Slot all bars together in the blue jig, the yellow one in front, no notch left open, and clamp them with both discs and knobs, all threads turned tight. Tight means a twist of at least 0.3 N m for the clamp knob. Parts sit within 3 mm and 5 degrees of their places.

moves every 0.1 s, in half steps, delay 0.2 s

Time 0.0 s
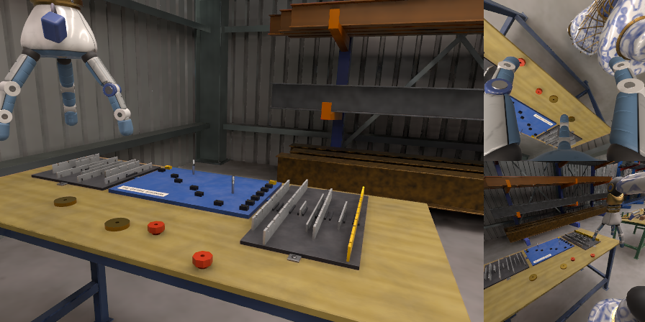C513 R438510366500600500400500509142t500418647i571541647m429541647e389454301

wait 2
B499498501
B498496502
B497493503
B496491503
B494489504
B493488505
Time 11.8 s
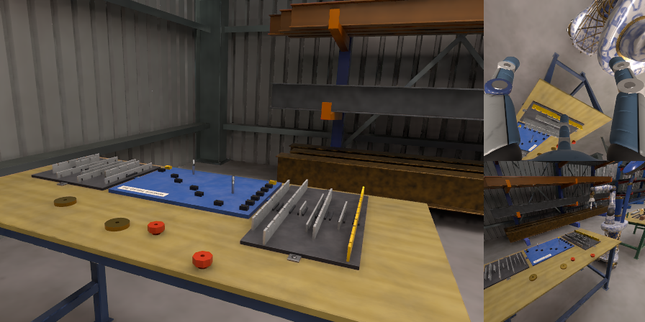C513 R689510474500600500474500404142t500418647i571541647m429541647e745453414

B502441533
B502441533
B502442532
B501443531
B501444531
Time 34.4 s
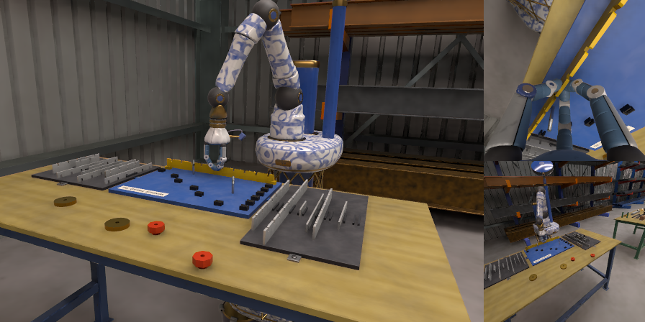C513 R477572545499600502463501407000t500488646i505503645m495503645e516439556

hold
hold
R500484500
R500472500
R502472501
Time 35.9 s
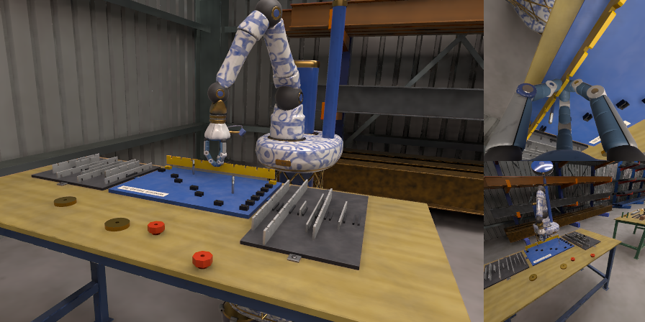C513 R477569544499600501463501407000t500488646i505503645m495503646e519437558

R502508501
R500508500
R500508500
R500506500
R502502501
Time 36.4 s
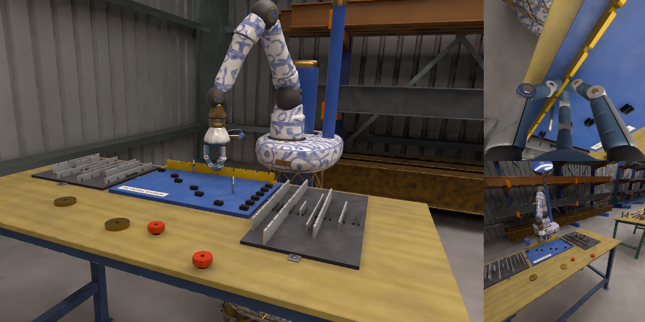C513 R477572544500600501462501407000t500488646i505503645m495503646e516439557

R500500500
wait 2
R500502500t500513493i484491489m515491489
Rt500499500i499500500m501500500
R500500500i501500500m499500500
Rt500498500i501500500m499500500
Ri501500499m499500499
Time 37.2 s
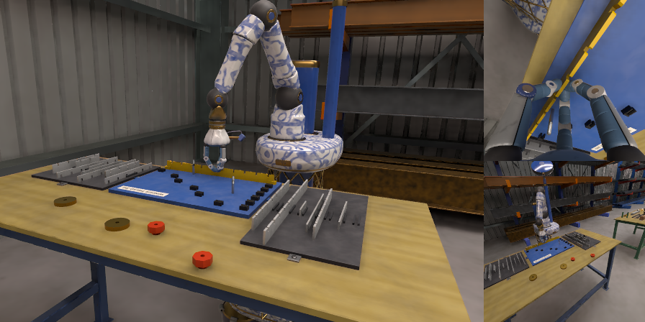C513 R477573544500600501462501408001t500487646i506504645m495504646e515439556

R500498500t500498499i502501499m498501499
R500494500t500497499
R502490501i502501500m498501500
R502484501t500499500i502501500m498501500
R500478500t500501501i503502501m497502501
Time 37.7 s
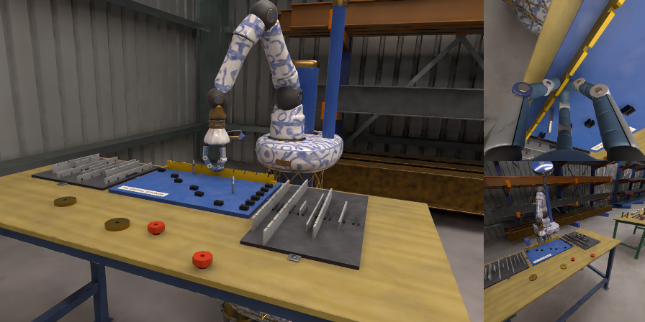C513 R477573544500600501462501408008t500483645i508505645m492505645e515439556

R501464498500494500500t500503501i503501501
R506456492500488500500t500502501i503502501m496502501
R519458474500480500500t500500501i503501501
R532468454500472500500m497501500
R548480433500462500500t500499500
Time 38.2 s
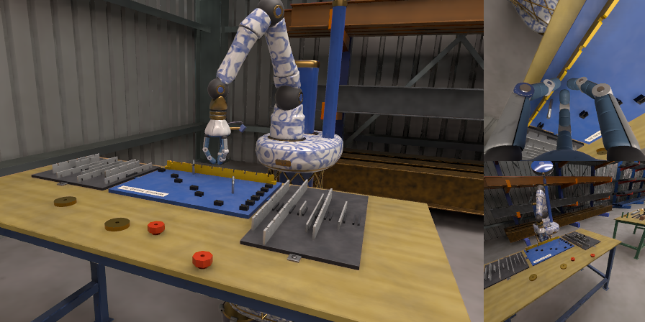C513 R479563542500600501470501405014t500485646i512507646m488508647e523434561

R561488418500454500500
R568492406498448499500i501501500e532504477
R570496403500446497500
R572498401500446497500
R570498403498446499500
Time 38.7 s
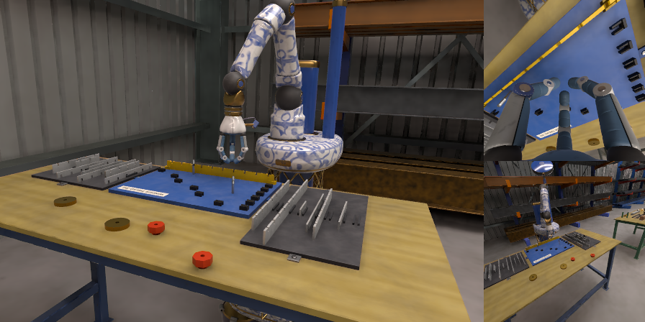C513 R494560522500600501509501400016t500484646i514508646m486508646e530433559

R572498401498446499500
R572496401498446499500
R572496401498446499500
R572498401498446499500
R570500403498446499500
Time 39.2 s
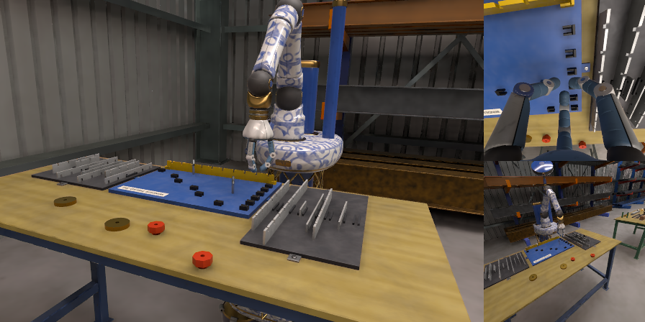C513 R516559493500600501561501421017t500484646i514508646m486508646e537439546

R568500406497448498500
R558506419496454499500
R548516433497462500500
R532526454498476499500
R519532474498486499500
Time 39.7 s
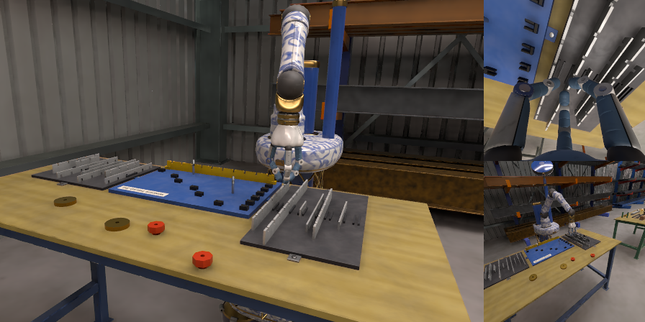C513 R533560470500600500590500455017t500484646i514509646m486508646e540448534

R508526489
R502518497
hold
R497504500
Re508500499
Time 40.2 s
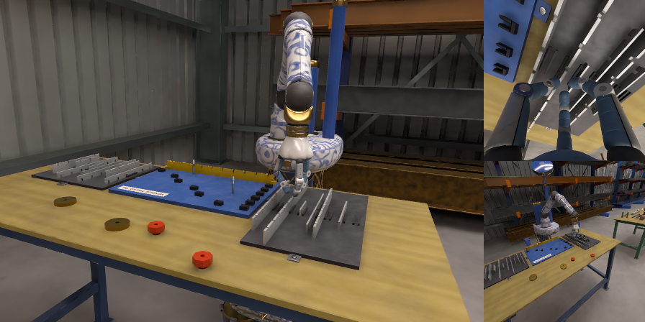C513 R536566466501600500592499461017t500484646i514509646m486508646e540453530

hold
hold
hold
R499506502
R499514502
R500518500
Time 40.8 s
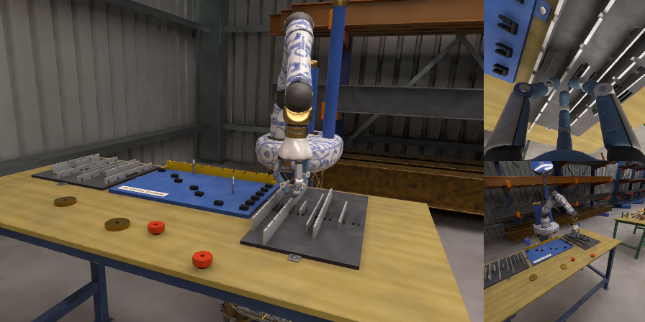C513 R536567466501600500592499461017t500484646i514509646m486508646e541453529

R500518500
R500518500
R500518500
R500514500
R500508500
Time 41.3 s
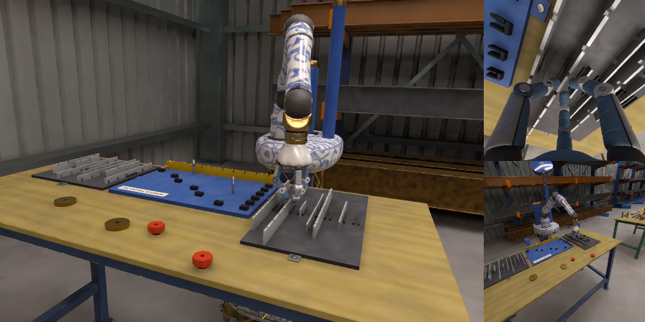C513 R536572466501600500592499461017t500484646i514509646m486508646e541456527

hold
hold
hold
Rt500505500i496498500m504498500
R500500500
Ri496498500m504498500
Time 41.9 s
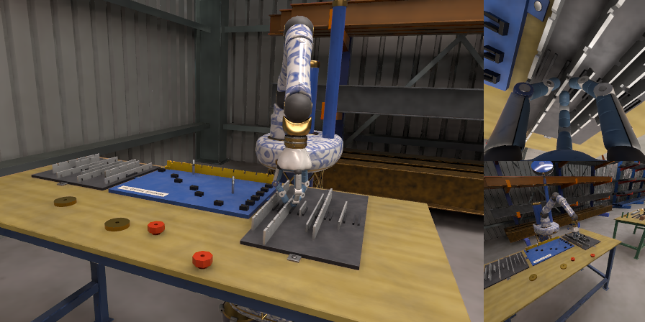C513 R536573466501600500592499461017t500484646i514508646m486508646e541456527

Rt500499500i496497500m504497500
R500500500i496497500m504497500
Ri496497500m504497500
Ri496497500m505497500
Rt500501499i499499499m502499499
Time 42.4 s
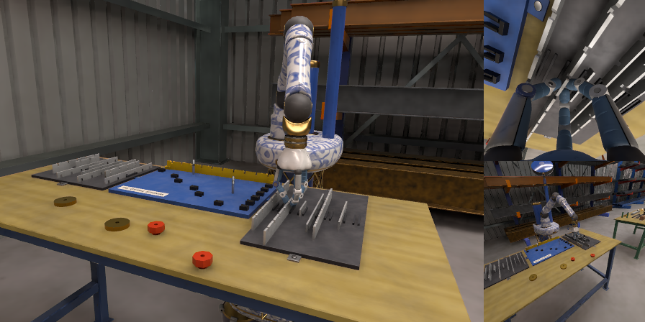C513 R536574466501600500592499461007t500485647i508505647m492505647e541456527

Rt500511495i488493492m512492492
Rt500521489i477487482m523486481
R500498500t500526484i470483473m530482472
R500492500m529483473
R500482500
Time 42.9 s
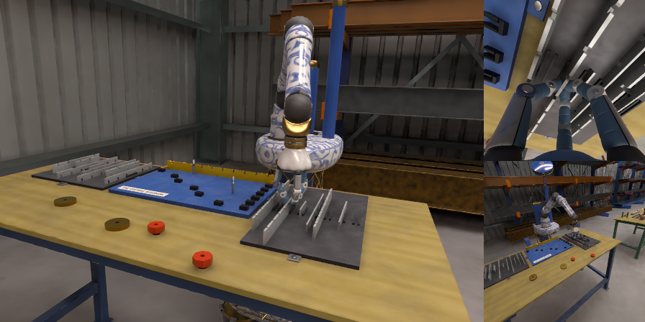C513 R536574466501600500592499461001t500488646i506504645m495504646e541456527

R500470500
R500452500
R498436503500502500500
R492436511500512500500
R482448524500522500500
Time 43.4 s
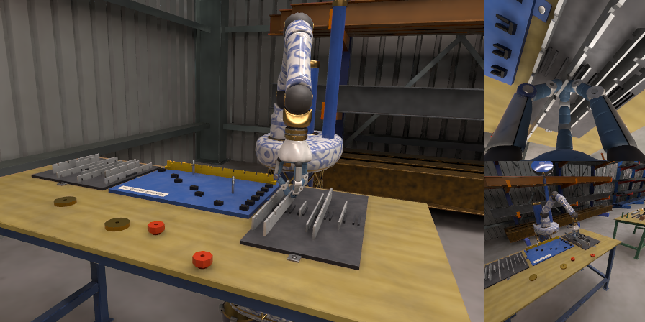C513 R536566466501600500592499461000t500488646i505504645m495504646e541453529

R467464538502528501500
R456476549502532501500
R450486557500536500500
R448492559500538500500
R448496559500538500500
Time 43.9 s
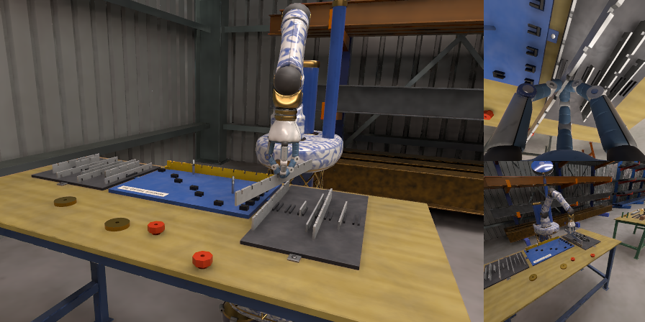C513 R526556477501600499578499437000t500488645i505504645m495504646e539443540

R448498559502536501500
R447496560503536500500
R448496559501536498500
R448496559500536500500
R448496559502536501500
